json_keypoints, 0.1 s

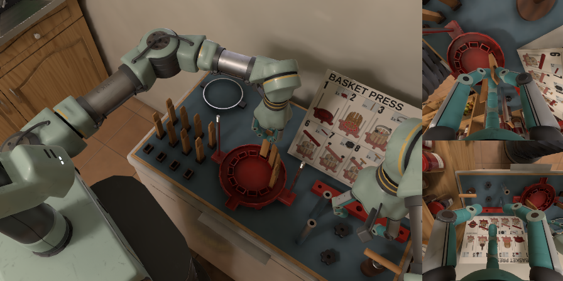R 488 -286 363, 0 0 -100, 23 97 0, 44, tips 0 -30 146, 26 15 146, -26 15 147. L 564 19 197, 1 0 -100, 96 28 1, 4, tips 0 14 148, 7 -4 147, -7 -4 147. Base. Camera 141 -289 990, 31 42 -85, 78 -63 -3
{"right": {"points": [487.7, -286.3, 482.7, 480.2, -317.5, 362.7, 495.2, -255.2, 362.7], "thumb": [0.0, -30.3, 146.2], "index": [25.8, 14.6, 146.3], "middle": [-26.1, 15.2, 146.8]}, "left": {"points": [563.5, 18.1, 316.5, 576.1, 22.1, 196.6, 552.7, 15.2, 196.4], "thumb": [0.0, 13.7, 148.1], "index": [7.3, -4.3, 147.1], "middle": [-7.4, -4.1, 146.9]}, "base": [0.0, 0.0, 0.000]}

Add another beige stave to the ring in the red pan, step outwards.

{"right": {"points": [487.5, -286.0, 482.9, 480.0, -317.2, 362.9, 495.0, -254.9, 362.9], "thumb": [0.0, -29.5, 145.7], "index": [25.5, 15.4, 146.0], "middle": [-26.3, 14.8, 146.1]}, "left": {"points": [555.7, 15.1, 311.5, 570.5, 18.9, 192.1, 551.4, 13.3, 191.2], "thumb": [0.0, 2.5, 143.1], "index": [3.4, 4.7, 142.9], "middle": [-2.8, 5.6, 142.4]}, "base": [0.0, -0.1, 0.000]}
